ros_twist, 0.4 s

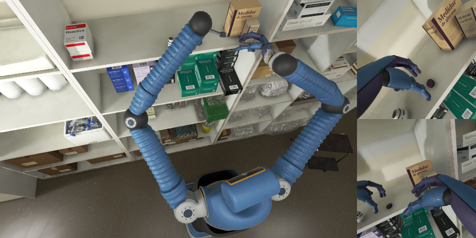R 608 -123 1774, 59 68 -42, 78 -61 11, 52, tips 15 8 144, 24 75 142, 6 75 142, -9 31 70. L 727 30 1753, 27 -8 -96, -92 28 -28, 60, tips 14 -4 143, 24 -79 142, 6 -79 142, -9 -32 70. Camera -21 311 2400, 44 -11 -89, -21 -98 2

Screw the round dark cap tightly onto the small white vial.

right_twist: {linear: {x: 0.000, y: 0.000, z: 0.001}, angular: {x: 0.00, y: 0.00, z: 0.00}}
right_gripper: {position: 0.052}
right_thumb: {thumb_x: 0.000, thumb_y: 0.000, thumb_z: 0.000}
right_index: {index_x: 0.000, index_y: 0.000, index_z: 0.000}
right_middle: {middle_x: 0.000, middle_y: 0.000, middle_z: 0.000}
right_ring: {ring_x: 0.000, ring_y: 0.000, ring_z: 0.000}
left_twist: {linear: {x: 0.036, y: -0.011, z: -0.028}, angular: {x: 0.10, y: 0.33, z: 0.00}}
left_gripper: {position: 0.056}
left_thumb: {thumb_x: 0.001, thumb_y: -0.006, thumb_z: 0.001}
left_index: {index_x: 0.000, index_y: 0.005, index_z: 0.000}
left_middle: {middle_x: 0.001, middle_y: 0.004, middle_z: -0.001}
left_ring: {ring_x: 0.000, ring_y: 0.000, ring_z: 0.000}
